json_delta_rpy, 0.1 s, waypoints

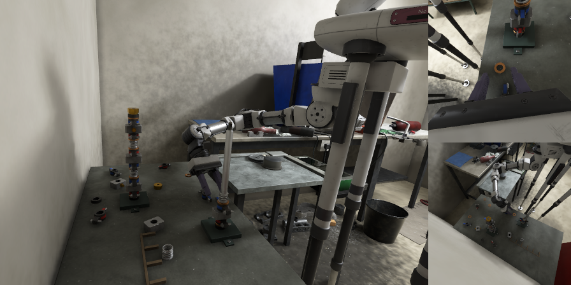R 395 392 812, -71 7 -70, 10 100 0, 48. Base. Camera -127 906 1167, 70 -67 -25, -67 -74 8

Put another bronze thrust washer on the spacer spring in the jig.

{"arm": {"position": {"x": -33.0, "y": 1.7, "z": -32.6}, "rotation": {"roll": 0.0, "pitch": 0.0, "yaw": -0.1}}, "base": {"forward": 0.2, "left": 0.0, "turn_left": 0.0}}
